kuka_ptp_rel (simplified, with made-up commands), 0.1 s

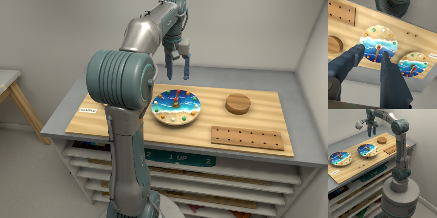R joints 4 8 91 2 82 -6, 499 -24 258, 0 3 -100, -4 100 3, 45. Torso joints 49. Base. Camera -201 -171 789, 68 19 -71, 21 -98 -5

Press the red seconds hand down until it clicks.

PTP_REL {A1 0.00, A2 -0.05, A3 -0.03, A4 0.00, A5 0.08, A6 0.01}
GRIP(45.7)
